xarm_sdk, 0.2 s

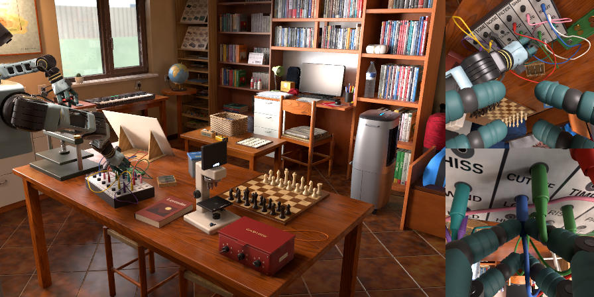R 606 93 857, 63 14 -77, -21 98 1, 0, tips 18 -5 130, 19 11 130, -19 5 131, -19 -4 131. L 440 204 1166, 32 -30 -90, 69 73 0, 20, tips 19 18 109, 19 -18 109, -19 -18 109, -19 18 109. Base. Camera -434 -1495 1538, 70 64 -30, 67 -74 0
right.set_servo_cartesian([606.1, 93.2, 857.4, 179.4, 40.0, -168.4])
right.set_gripper_position(3)
right.move_thumb(18.2, -5.5, 129.5)
right.move_index(18.6, 11.1, 130.3)
right.move_middle(-18.6, 4.7, 131.4)
right.move_ring(-18.6, -4.3, 131.4)
left.set_servo_cartesian([439.6, 204.4, 1166.1, 179.9, 26.0, 136.7])
left.set_gripper_position(152)
left.move_thumb(18.6, 18.1, 108.8)
left.move_index(18.6, -18.0, 109.0)
left.move_middle(-18.6, -17.8, 108.7)
left.move_ring(-18.6, 18.4, 109.3)
base.move(0.0, 0.0, 0.0)

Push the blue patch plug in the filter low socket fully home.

right.set_servo_cartesian([607.2, 92.8, 852.6, 179.7, 40.1, -168.2])
right.set_gripper_position(0)
right.move_thumb(18.9, 20.6, 111.4)
right.move_index(18.6, -29.8, 98.5)
right.move_middle(-18.6, -35.1, 95.5)
right.move_ring(-18.6, 35.5, 95.5)
left.set_servo_cartesian([440.5, 204.5, 1166.0, 179.9, 26.0, 136.7])
left.set_gripper_position(153)
left.move_thumb(18.6, 18.3, 108.9)
left.move_index(18.6, -18.2, 108.8)
left.move_middle(-18.6, -18.1, 108.9)
left.move_ring(-18.6, 18.0, 108.6)
base.move(0.1, -0.1, 0.0)
